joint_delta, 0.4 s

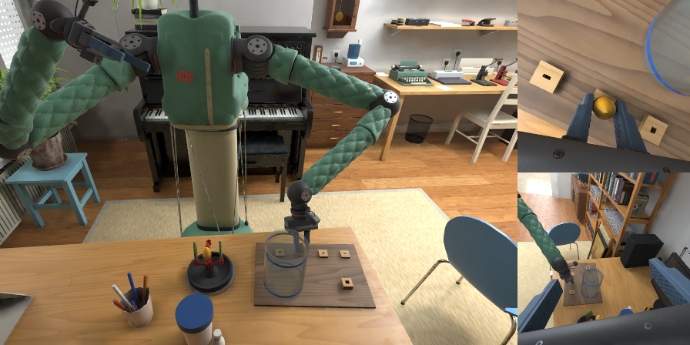R joints 58 39 -26 131 -90 69 -20, 608 -57 686, 26 89 -37, 91 -11 39, 110. L joints 49 71 -88 120 -145 60 80, 597 410 41, 36 8 -93, 23 -97 1, 26. Torso joints 791. Camera 1322 226 840, -84 2 -55, 2 100 2

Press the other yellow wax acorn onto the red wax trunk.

L501501501503499505500474
